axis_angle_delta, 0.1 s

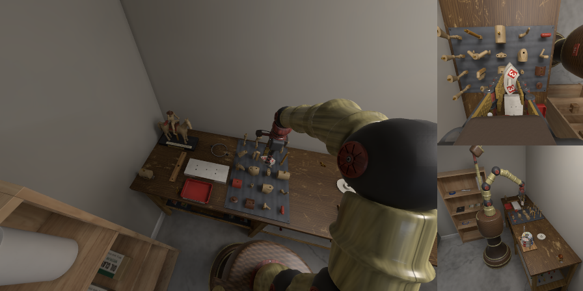R 545 87 1090, 0 0 -100, -100 -6 0, 30. Base. Head 16 52. Camera 49 213 1766, 59 16 -79, 27 -96 0

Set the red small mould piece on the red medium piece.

position: -1.5 -6.6 -0.1; rotation: -0.05 0.03 -1.00 13.6; gripper: 1.8
base: 0.0 0.0 0.0
